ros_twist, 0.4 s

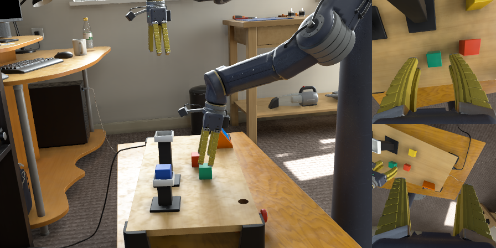R 656 -189 444, 0 0 -100, 20 -98 0, 110. L 536 89 145, 22 -2 -98, -10 -99 0, 69. Camera 653 1216 594, -5 -96 -29, -100 7 -5

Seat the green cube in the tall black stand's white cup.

right_twist: {linear: {x: 0.000, y: 0.000, z: 0.000}, angular: {x: 0.00, y: 0.00, z: 0.00}}
right_gripper: {position: 0.110}
left_twist: {linear: {x: 0.000, y: 0.000, z: -0.031}, angular: {x: 0.00, y: 0.00, z: 0.00}}
left_gripper: {position: 0.068}
